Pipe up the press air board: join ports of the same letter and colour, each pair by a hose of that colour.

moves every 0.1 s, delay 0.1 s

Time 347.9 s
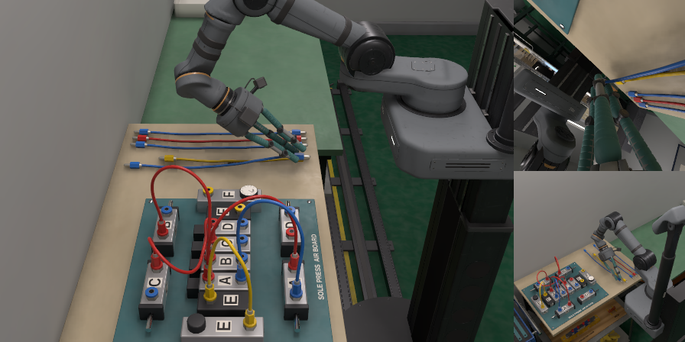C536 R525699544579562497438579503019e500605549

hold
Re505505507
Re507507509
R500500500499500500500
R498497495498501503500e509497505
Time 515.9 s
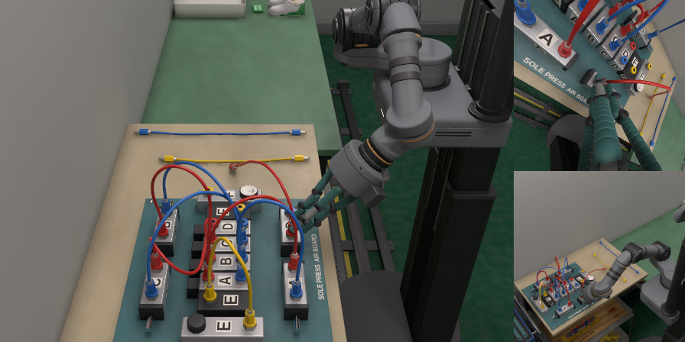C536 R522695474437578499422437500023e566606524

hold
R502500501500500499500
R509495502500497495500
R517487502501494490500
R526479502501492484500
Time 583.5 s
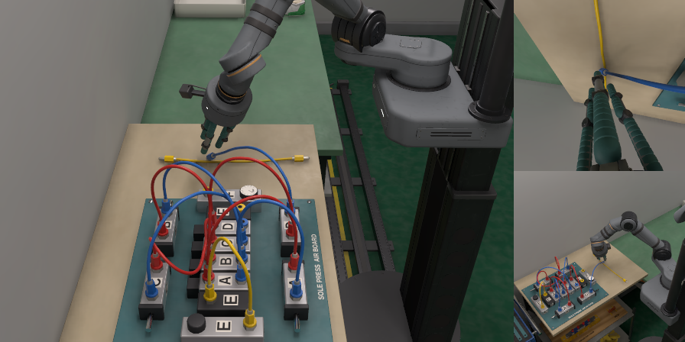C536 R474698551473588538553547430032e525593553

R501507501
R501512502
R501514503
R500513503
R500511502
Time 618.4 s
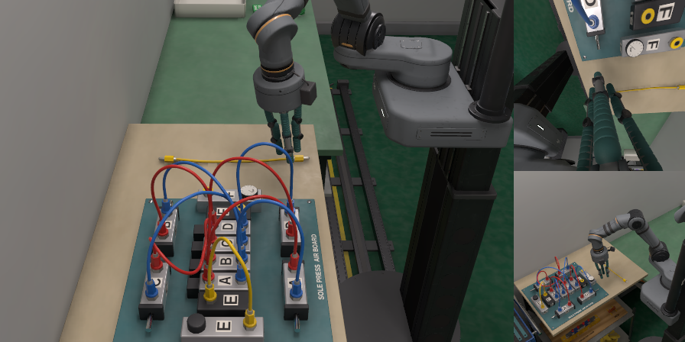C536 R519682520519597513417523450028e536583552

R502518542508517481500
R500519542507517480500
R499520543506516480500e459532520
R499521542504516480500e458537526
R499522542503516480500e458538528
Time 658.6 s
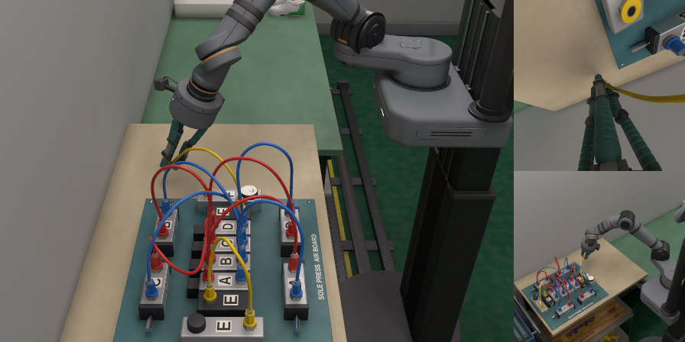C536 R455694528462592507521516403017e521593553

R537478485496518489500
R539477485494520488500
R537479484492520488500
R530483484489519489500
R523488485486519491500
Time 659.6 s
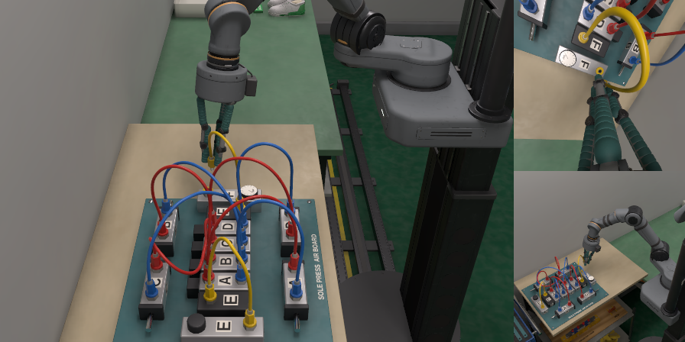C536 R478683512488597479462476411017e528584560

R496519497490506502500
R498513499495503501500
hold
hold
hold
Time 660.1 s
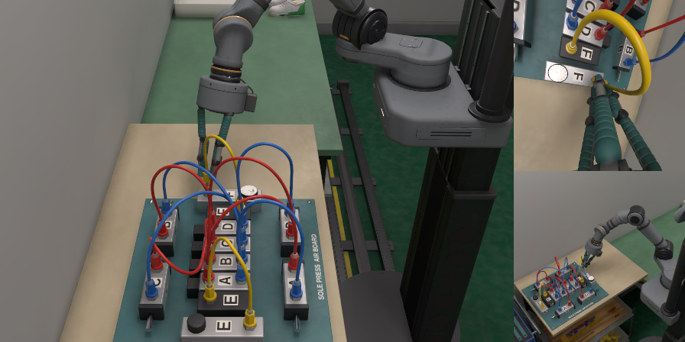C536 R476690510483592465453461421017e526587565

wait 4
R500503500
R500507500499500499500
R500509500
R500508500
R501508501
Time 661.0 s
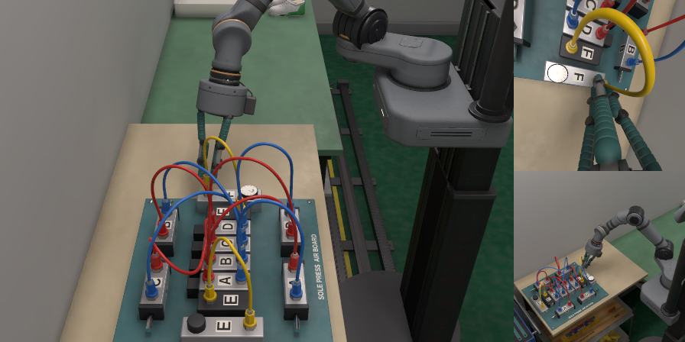C536 R476692510484592464453461421017e525588565

R501509501501500500500
R501515501503500498500
R502520501503500497500
R503518502503500497500
R503519502
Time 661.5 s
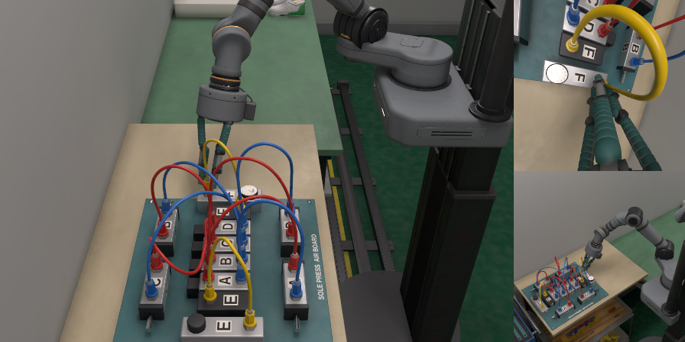C536 R476695510484592465453461421017e524590564

R503517502
R503518502504500497500
hold
hold
R503519502
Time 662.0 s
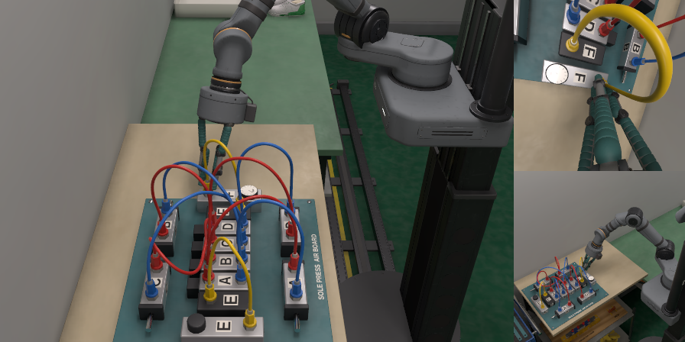C536 R476696510483592465453461421017e524591563

R503518502
R502511501502500498500
R500504500500500499500
R500500500500500500500
R499497499499500500500
R499496499
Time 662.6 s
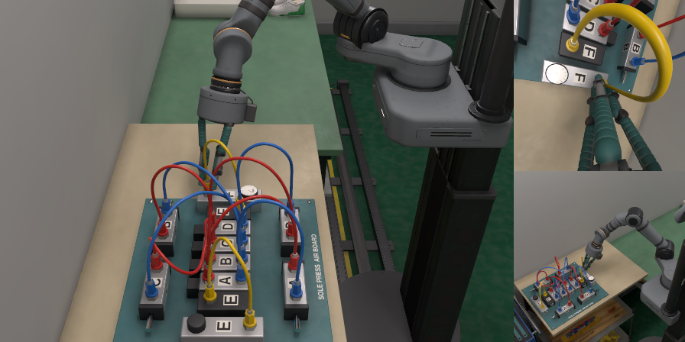C536 R476696510483592464453461421017e524590564

hold
hold
hold
hold
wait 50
R499496499499500501514
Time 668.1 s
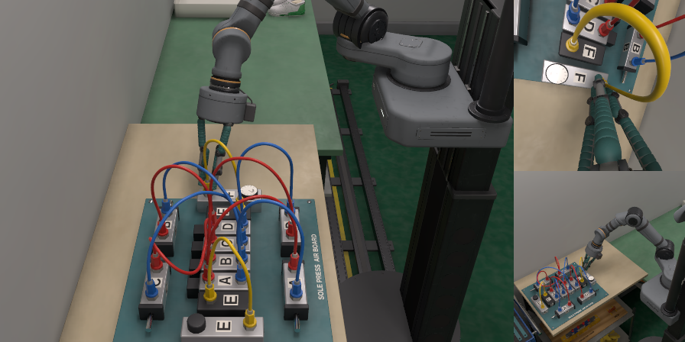C536 R476696510484592464453461421017e524590564

hold
hold
hold
R502498503
R505491508501500500500
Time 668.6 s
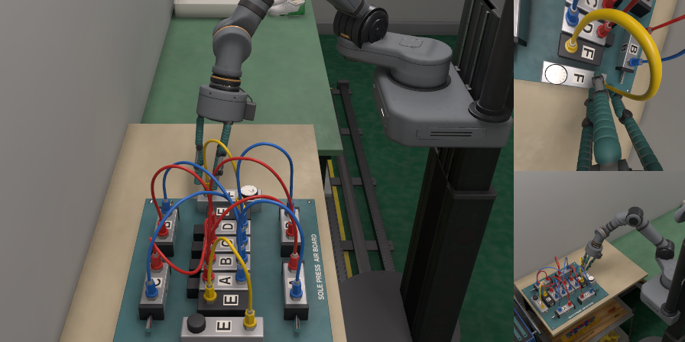C536 R476695510483592463453460421031e525590565

R507482514502500500509
R507472520503500499500
R506465524504500498537
R502461526506500498500
R499459524507500497540
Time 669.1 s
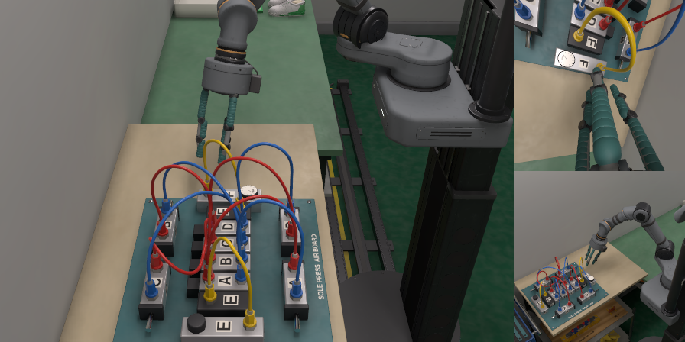C536 R479681520484593468453464419051e531582571

R497457522510500496534
R497460518511500496500
R498467511510500496500
R499478505508500496500
R499490501
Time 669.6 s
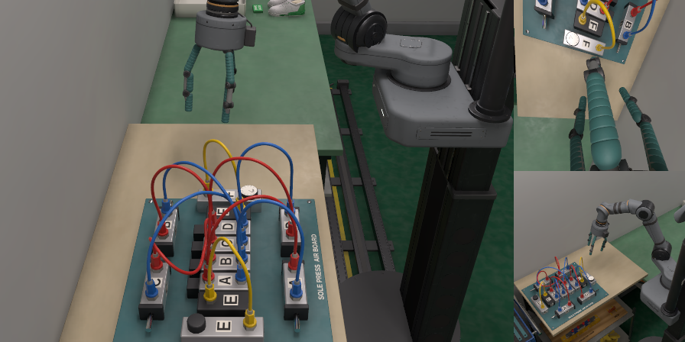C536 R478661529490598483451480415089e535577573

hold
R500500500
hold
hold
hold
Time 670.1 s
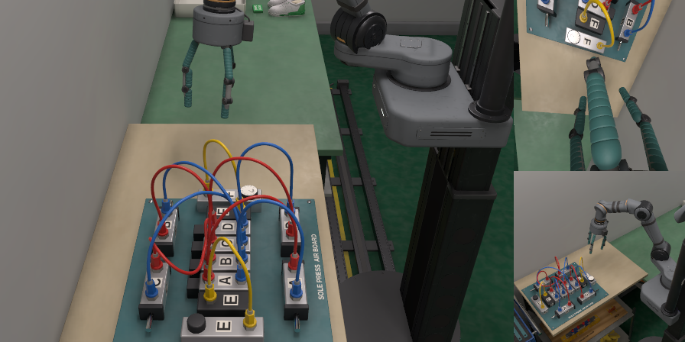C536 R478659529492599485451483415089e534578571

hold
hold
hold
hold
hold
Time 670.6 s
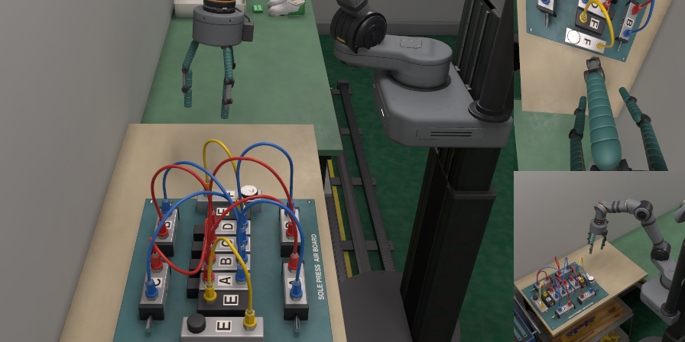C536 R478659529492599485451483414089e534578571

done
